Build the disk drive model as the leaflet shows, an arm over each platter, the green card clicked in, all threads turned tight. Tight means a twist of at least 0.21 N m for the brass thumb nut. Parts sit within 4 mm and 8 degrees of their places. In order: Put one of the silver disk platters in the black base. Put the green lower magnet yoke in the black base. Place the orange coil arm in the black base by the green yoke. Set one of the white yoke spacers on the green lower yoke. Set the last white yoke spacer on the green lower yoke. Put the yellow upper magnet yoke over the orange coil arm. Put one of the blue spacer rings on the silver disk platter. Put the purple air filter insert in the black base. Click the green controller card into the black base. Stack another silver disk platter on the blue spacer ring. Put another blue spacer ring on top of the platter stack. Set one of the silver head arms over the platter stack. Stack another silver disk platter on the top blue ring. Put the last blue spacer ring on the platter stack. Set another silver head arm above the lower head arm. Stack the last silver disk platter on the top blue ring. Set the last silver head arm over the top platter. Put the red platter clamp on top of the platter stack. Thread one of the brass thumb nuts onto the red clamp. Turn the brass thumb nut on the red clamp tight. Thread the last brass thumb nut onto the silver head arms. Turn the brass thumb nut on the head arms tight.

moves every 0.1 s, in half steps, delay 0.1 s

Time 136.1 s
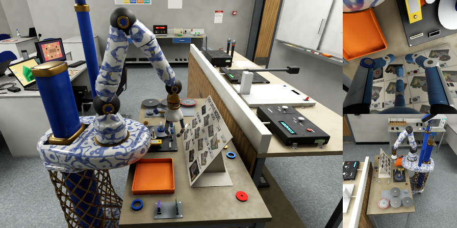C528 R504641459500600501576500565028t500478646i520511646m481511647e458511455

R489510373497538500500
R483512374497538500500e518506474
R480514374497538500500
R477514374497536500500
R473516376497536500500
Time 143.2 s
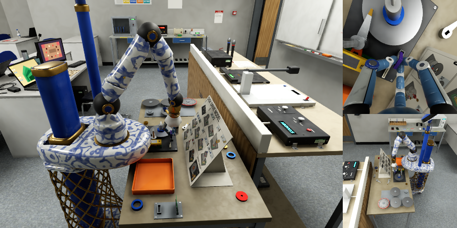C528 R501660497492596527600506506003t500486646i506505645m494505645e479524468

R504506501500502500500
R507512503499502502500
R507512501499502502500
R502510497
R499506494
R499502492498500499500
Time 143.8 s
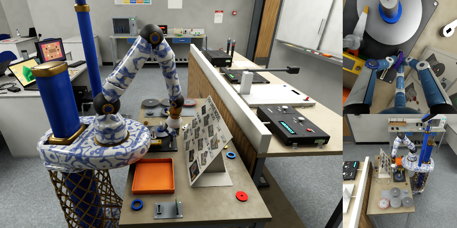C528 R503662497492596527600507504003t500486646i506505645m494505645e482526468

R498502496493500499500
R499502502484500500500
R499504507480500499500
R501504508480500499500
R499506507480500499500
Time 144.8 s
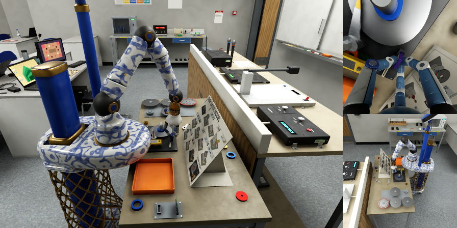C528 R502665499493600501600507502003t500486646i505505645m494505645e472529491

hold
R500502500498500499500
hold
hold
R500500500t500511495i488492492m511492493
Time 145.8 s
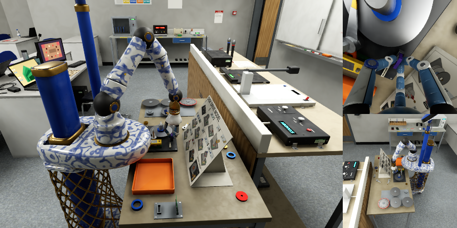C528 R503665499494600499600506502008t500483646i508506645m493506645e471530493

R503492500500500497500t500494500i506503500m494503500
R500486500502500494500t500488500i513506501m486506501
R500472500502500491500t500491500
R500462497502500491500t500496500i509504501m491504501
R499460479t500501500i505502501m496502501
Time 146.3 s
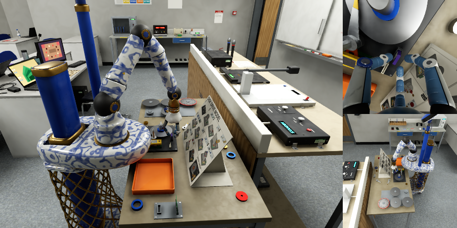C528 R503659498500600500600500502033t500473646i520512646m479512646e466526490

R503466454
R505470420
R506470393e498472442
R506474377498498499500e502474437
R504478373e506480435
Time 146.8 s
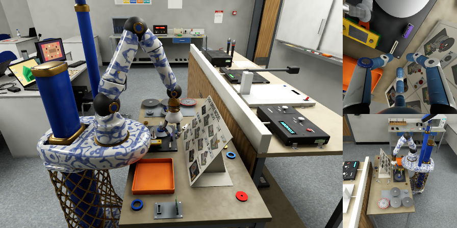C528 R505651474500600500600500503034t500474646i522512647m479513646e465518477

R505484368e510484436
R504488367499498502500e513490439
R501492368
R502494366497498500500
R504498367497498500500
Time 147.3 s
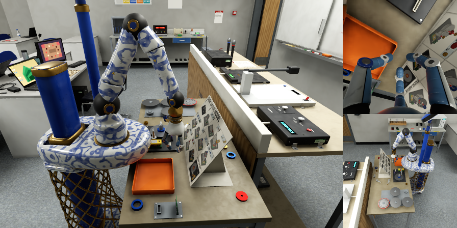C528 R506649444500600501600500504034t500474646i522512647m479513646e468516459

R502500366
R502502366497498500500
R504504367497498500500
R504508370e539526442
R504510373
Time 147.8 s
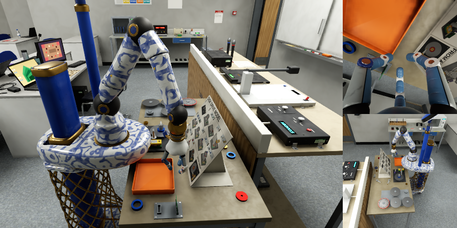C528 R507649409500600501600500506034t500474646i522512647m479513646e476520443

R503512384
R501512403
R502512433
R503512461
R501508483
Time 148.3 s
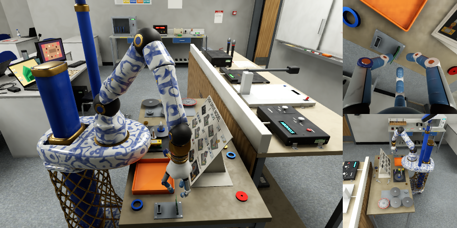C528 R508653387500600501600500506034t500474646i522512647m479513646e482526430

hold
hold
hold
R498508493t500502500i497499500m502499500
R494520488t500504500i496498500m504498500
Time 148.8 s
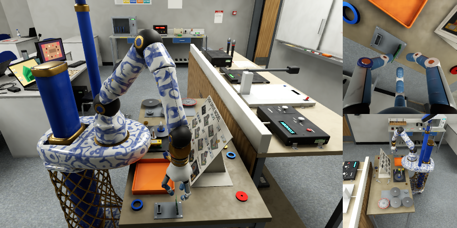C528 R508654386500600500600500506034t500475646i522512647m479512646e482527429

R494538488500502500500t500504500
R496548492t500502500i497498499m503498499
R498540496t500506498i490494496m509495496
R498526499t500501500i498499499m502499499
R499512502t500504499i495497498m505497498
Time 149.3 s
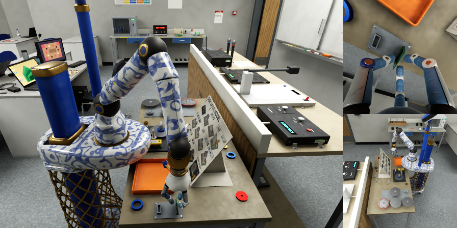C528 R507663384500600500600500505017t500481645i513508645m486508644e486532424

R500504500t500498501i505503502m496502502
Rm496502502
Rt500498501
Rt500501501i499499501m500500501
Rt500504500i496498500m503498500
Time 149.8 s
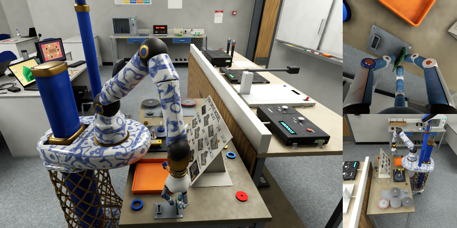C528 R507664384500600500600500505023t500480647i517510647m483510646e486532423

Rt500505500m504498500
Rt500505500i495497500m504498500
Rt500505500i496498500m504498500
Rt500505500i496498500m504498500
Rt500505500i495497500m504497500
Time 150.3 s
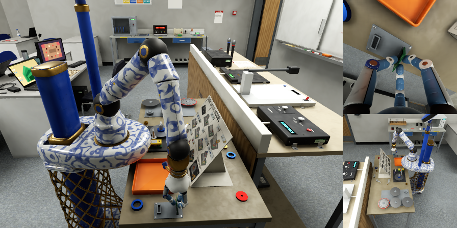C528 R507664384500600500600500505009t500488647i511506647m489507646e486532423

Rt500505500m504497500
Rt500505500i495497500m504497500
Rt500500499i500500499m505497500
Rt500499499m505497499
Rt500506497i494496496m505496496
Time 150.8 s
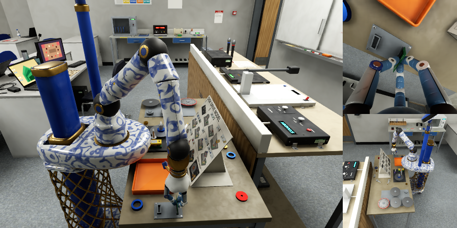C528 R507664384500600500600500505004t500489647i508505647m493505648e486532423

Rt500515493i484490491m512492491
Rt500521489i477486485m519488485
R500498500t500521488i477485483m521486483
R500494500
R500488500i479485483m521486483
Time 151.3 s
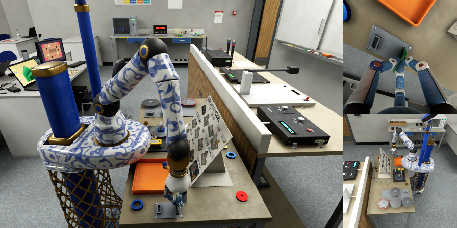C528 R507663384500600500600500505000t500493646i505504646m494504646e486532424

R500482500t500519489
R500476500
R501470506
R500464516
R504468547e488476547
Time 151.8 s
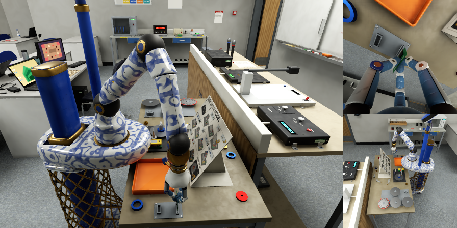C528 R507656386500600500600500505000t500492646i505504646m494504646e483528427

R508476580
R511480608
R508478621i479484482
R507478629497500500500
R507480629494500501500
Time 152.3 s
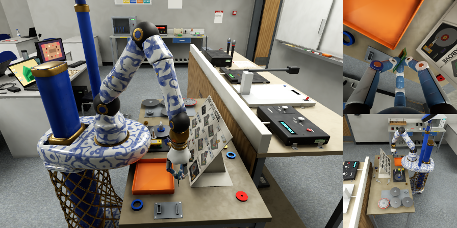C528 R509650416500600497600500505000t500492646i505504646m494504646e477520446

R506484630492500501500
R503486628492500501500i479483482m520485483
R500488631493500499500e460492588
R496490630493500499500
R489496632492500501500
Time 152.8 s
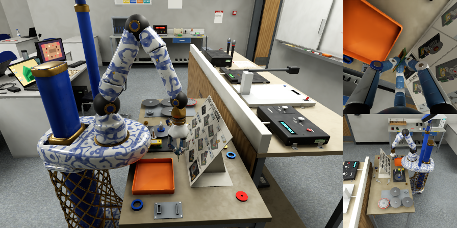C528 R509647446501599490600500505000t500492647i505504646m494504646e466517469

R483502630492500501500
R477512628493500499500
R470522624493500499500i480483482m519485484
R468530605493500499500
R471536582493500499500
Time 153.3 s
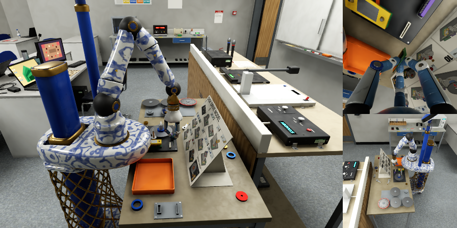C528 R502651477501598481600500505000t500492647i505504646m494504646e457521490

R480534551
R488528524
R495516506502500501500
hold
Ri480482482m519485485
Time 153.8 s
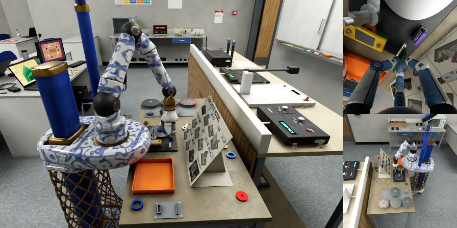C528 R499657484501598479600500504000t500492647i505504646m494504646e457525497

hold
R500500500
R502506501500498500500
R502510501501496498500
R502510501
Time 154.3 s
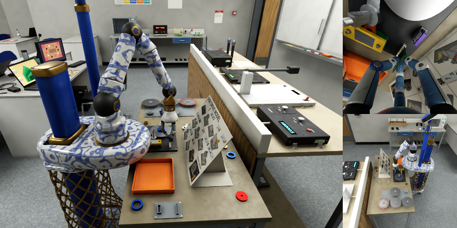C528 R499658484501598479600500506000t500492647i505504646m494503646e457526497

R500506503
R499504507
R499502507
R500502503504500501500
R500502497510500500500
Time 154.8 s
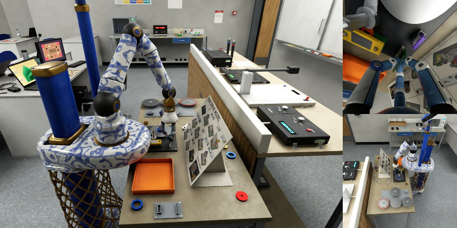C528 R499659486501598481600500506000t500492647i505504646m494503646e458526497

R501502493514500501500t499520488i481481482m518485486
R500504490517500501500
R500506490517500501500
R500508490516500500500
R501510493513500500500
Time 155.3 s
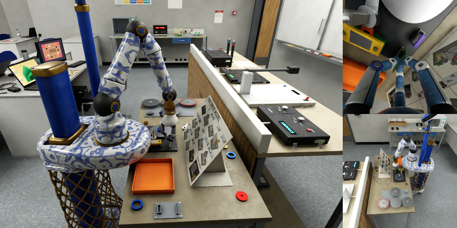C528 R499660484501600495600499506000t500492647i505503646m494503646e466523486

R501512493510500500500
R501514496507500501500
R501512496504500501500
R500512497503500500500
Rt499520488m517486486
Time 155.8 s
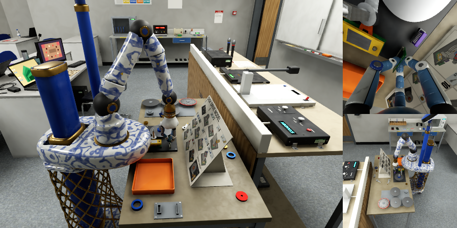C528 R499661483501600500600499506000t500492647i505503646m494503646e470522480

R500510500i478487483m522488483
hold
hold
Rt500515492i483489488m517490488
R501508498t500505498i494496497m506496497
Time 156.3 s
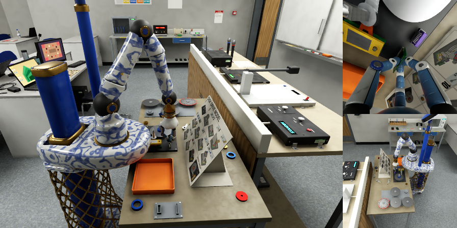C528 R499661483501600500600499506000t500493646i505504646m494504646e470522479

Rt500499500i501500500m499500500
R503506500t500498500i501500500m499500500
Rt500498500i501500500m498500500
R503502500t500498500i502500499m498500499
R503496500t500494500i505502499m495502499
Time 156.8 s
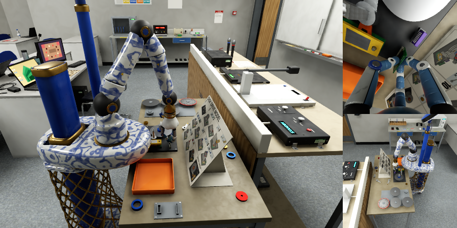C528 R500662483501600500600499506003t500490647i507506646m492506647e471522479

R503490500t500488500i511505500m489505500
R502484501t500488500m491505501
R500480500t500494500
R500482500t500499500
R500486500t500502500
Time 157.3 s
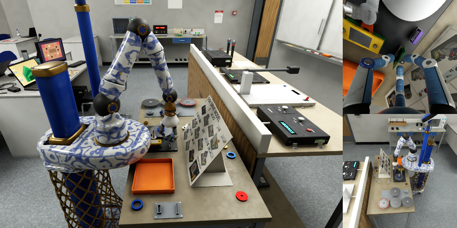C528 R500657483501600500600499506026t500478647i518511646m483510647e467520479

R500492500
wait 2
R500500500
R499498502t500497500i502501500m497501500
R501486506t500491500i507504500m492504500e484496508
R500472516t500486500i512506500m488507500
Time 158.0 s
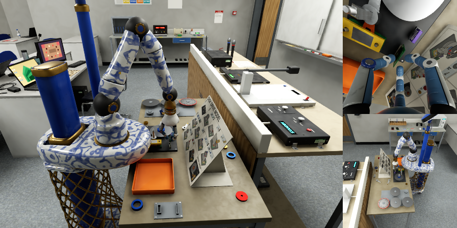C528 R500656483501600500600499506028t500478647i519511646m481511647e465519479

R501462547t500483500i515508500m485509500
R499458578t500483500i516509500m484509500
R496464607499502502500t500483500i517510500m484509500
R495474619t500482500i517510500m484509500
R495486624502504501500t500482500i517510500m483510500
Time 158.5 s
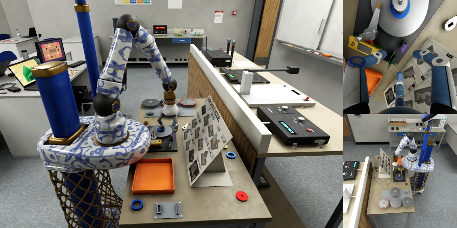C528 R499646504501600499600499505083t500450647i543525647m458524647e454518487

R496492627502506501500t500482500i516510500m483510500
R496500627502508501500t500484500i516509500m484510499
R497506626502508501500t500485500i516509500m484509499e486540566
R497510626503508500500t500487500i513507499m487508499
R499514627503506500500
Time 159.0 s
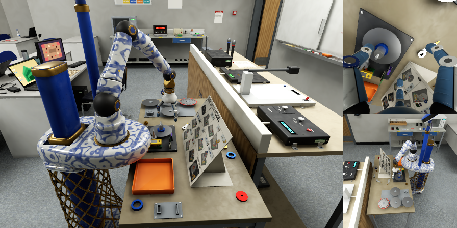C528 R498646534499600499600501499134t500426647i566538647m435538647e450528503

R500518628503506500500t500495500i503502500
R504522626503508500500t500496499
R504526626t500498499
R505530619503504500500
R505530606
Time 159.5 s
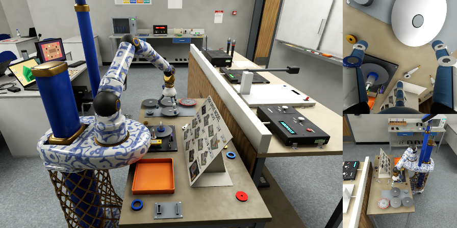C528 R497651567499600499600501494142t500418646i571541647m429541646e451547519

R507528587
R507524559t500500501
R505520535
R503510515
hold
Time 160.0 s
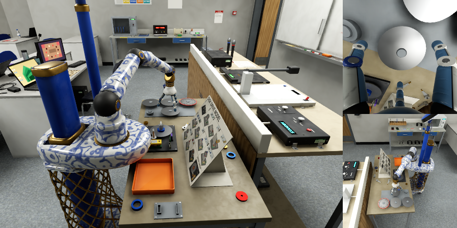C528 R498658584499600499600501493142t500418647i571541647m429541646e454560525

hold
hold
R501500498
R501502498
R501510498
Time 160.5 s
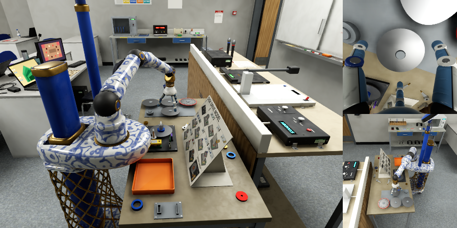C528 R498658584500600500600500493142t500418647i571541647m429541646e454560525

R502522497
R503538500
R503546500e498530512
R501540498e497526510
R498526499e499514504
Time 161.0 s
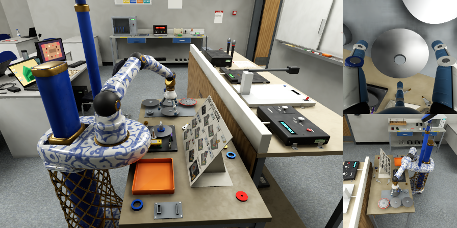C528 R498667584499600500600501493142t500418647i571541647m429541646e455566527

R500512500501500498500
hold
hold
hold
R501502498t500506500i495497500m505497501
Rt500511500i491495500
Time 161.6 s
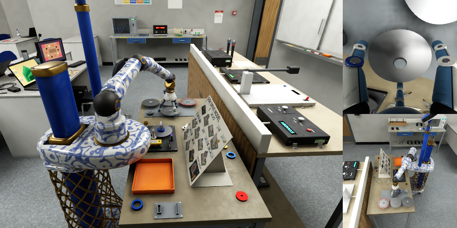C528 R499669584500600500600500493142t500421647i568539647m432540647e455566527

Ri495497500m504497500
Rt500500499i500500499m503498499
Rt500499501i496497502m505497502
Rt500505503i488492504m512493504
Rt500514504i480489504m518490505
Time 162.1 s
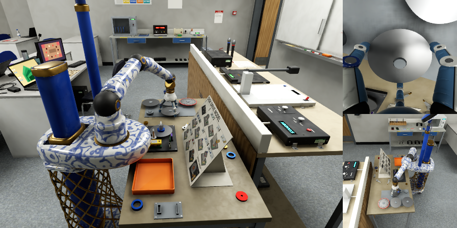C528 R499669584500600500600500493135t500424647i565537647m435538647e455566527

Rt500515503m518490504
R498494499
R498486499i482490503m517490504
R500478500t500513502m517489504
R500470500i482489503
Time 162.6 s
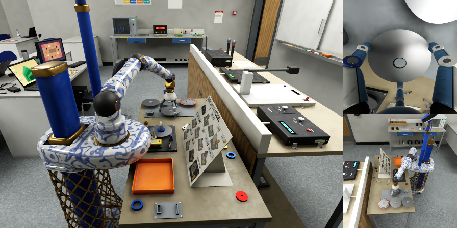C528 R499667584500600500600500493133t500425648i563537648m435538647e455565527

R499460494
R498450486
R493442454
R487442418500502500500
R478448390
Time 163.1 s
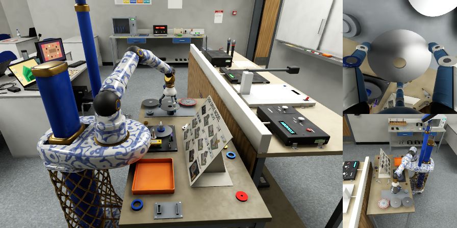C528 R497654575500600501600500492133t500425648i563536648m435538648e451550521

R472454378497504500500
R470462374
R466468376496504502500e471424433
R466476373499504502500e474432430
R466484373499504502500
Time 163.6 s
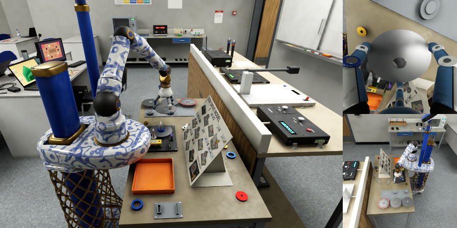C528 R489645540501600502599500489133t500425648i563536648m435538648e444527503

R471500377496504502500
R476518389i483489503m517489504
R484536421
R492546453
R498542480
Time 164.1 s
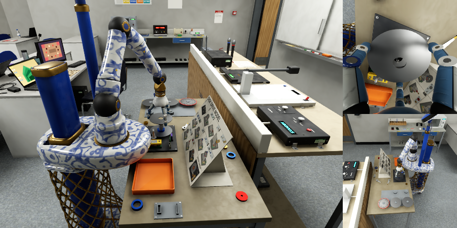C528 R485652519500600500599500487133t500425647i563536648m435537648e446521494

R501534493
R500518497
hold
R500500500
hold
hold
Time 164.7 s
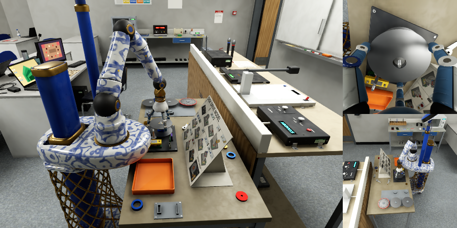C528 R485656518500600500599500487133t500425647i563536648m435537648e449523497

R500502500
R500504500
R500506500
R500506500i484488503m517488504
R500508500
R500508500
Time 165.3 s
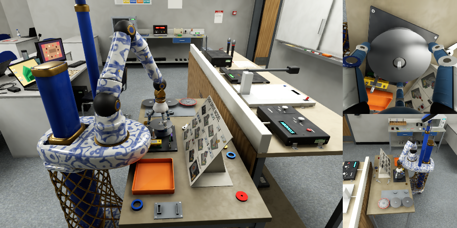C528 R485657518500600500599500487133t500425647i564535648m435537648e450524498

R500506500
hold
hold
R500498500
R500500500
R500514500
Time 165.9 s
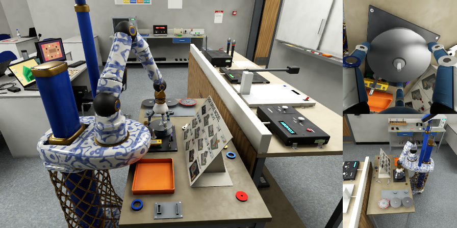C528 R485659518500600500599500487133t500425647i564535648m435537648e450525498

R500530500
R500534500
R500528500t500515503i484490503m516488503
R500516500
hold
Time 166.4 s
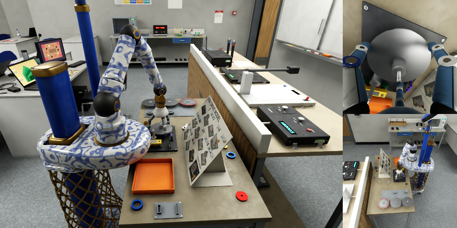C528 R485665518500600500599500487133t500425647i563536648m435537648e455529502

hold
R500500500t500511502i488492502m512491503
R500498500t500504501i496497501m504497501
Rt500499500i501500500m499500500
R500496500t500499500i501501500m499501500
R500492500t500498500i502501500m499501500
R500486500t500498501m499501501
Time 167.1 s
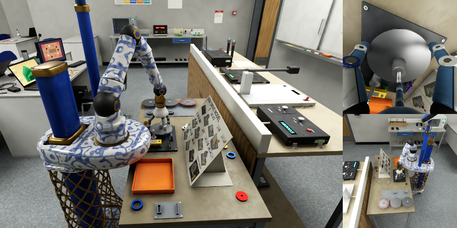C528 R485664518500600500599500487138t500422647i566537647m432538647e454528501

R500482500t500496500i503502501m498501501
R498478499i503502500
R498480499i503502500m499501500
R501484498i502502499m499501499
R500492500500500500500
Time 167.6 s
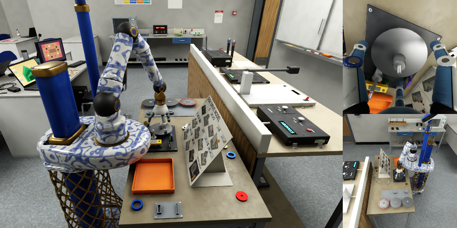C528 R485660518500600500599500487142t500418647i570540647m430540648e451525499

Rm499501499
Ri501501500
hold
R500496500t500503500i498499500m502499500
R500484500t500508500i492495500m507496500
R501466498t500511500i490494500m510495500
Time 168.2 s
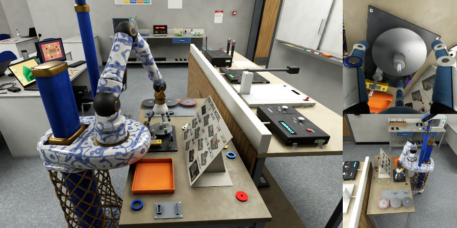C528 R485657518500600500599500487136t500424647i565538647m434538647e450524498

R508440493t500510499i491495499m510495499
R517416485t500508499i491495499m509495499e463460450
R534404471t500506500i491495500m510495500
R552402460t500505500i490494500m511494500
R570404451t500506500i489494500m511494500
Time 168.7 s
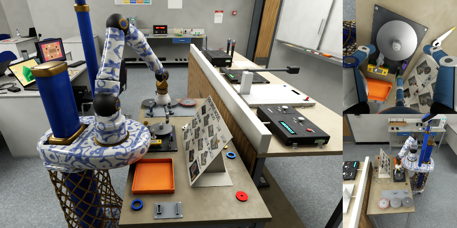C528 R492637513500600501599500487108t500435647i553530647m448530647e444515484

R577410449t500507500i490494500m510494500
R584412447498502499500t500508500i490494500m511494500
R588416447498506499500t500508500i490494500m511494500
R591422447497512500500t500509500i490494500m510494500
R594426450497514500500t500509500i496498500m504497500
